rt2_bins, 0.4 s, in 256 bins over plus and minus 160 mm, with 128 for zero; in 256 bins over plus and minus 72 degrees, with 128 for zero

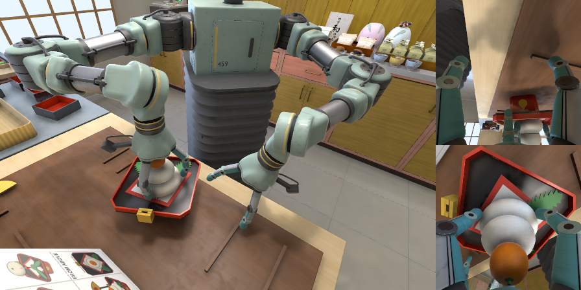R 437 -278 105, 0 0 -100, -90 44 0, 101, tips 0 -58 147, 51 30 147, -51 29 146. L 487 -84 57, -19 -31 -93, 98 -7 -18, 142, tips 0 82 147, 71 -41 147, -71 -41 147. Base. Camera 825 -236 515, -75 20 -63, 22 97 5

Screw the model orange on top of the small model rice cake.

0 128 128 128 128 128 128 111 128 157 121 96 109 114 161 109 114 128 128 128 128 128 128 0 128 128 128 128 128 128 128 128 128 128 128 128
